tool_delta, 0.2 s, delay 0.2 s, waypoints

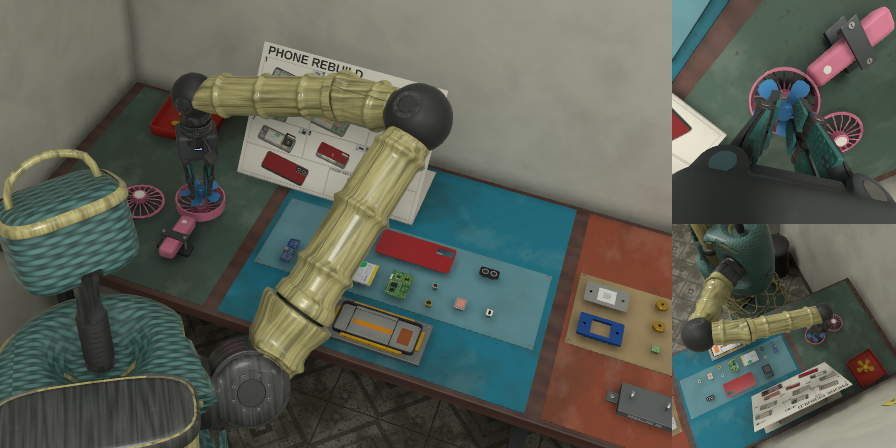R -206 1302 1424, 1 100 0, -98 1 -21, 18. Base. Camera 1388, 4 70 71, 100 -6 0

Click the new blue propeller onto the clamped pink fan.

R499501514499500500482 B500500500
